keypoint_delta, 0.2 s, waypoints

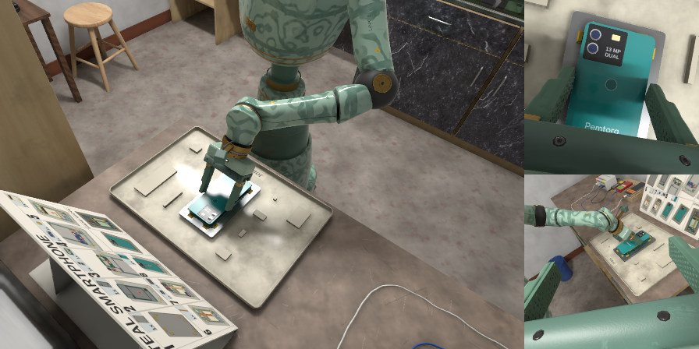R -260 312 959, 45 30 -84, -89 10 -44, 110. L -67 701 513, -32 85 -42, -79 0 61, 73. Camera 748, 5 77 64, 100 -6 0

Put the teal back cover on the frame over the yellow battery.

R500500500 L500501500507500494492501506
